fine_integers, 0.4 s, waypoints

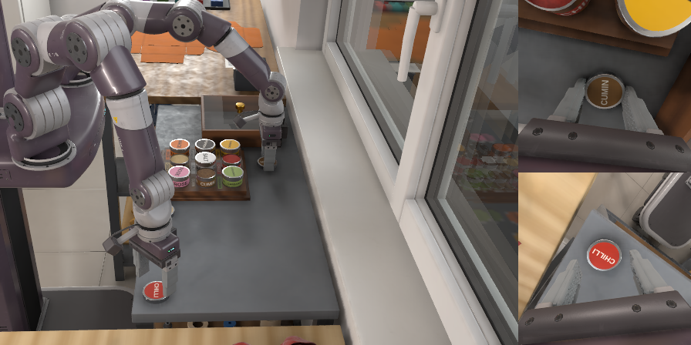R 301 -405 43, 0 1 -100, -70 71 1, 70. L 581 86 16, 0 0 -100, -1 100 0, 54. Base. Camera 376 -1296 893, 11 83 -55, 99 -9 6
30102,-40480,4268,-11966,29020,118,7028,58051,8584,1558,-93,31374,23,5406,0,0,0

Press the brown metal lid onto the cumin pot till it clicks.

30094,-40483,4270,-11982,29053,149,7028,57624,8326,3224,-92,31323,-18,4410,44,22,4
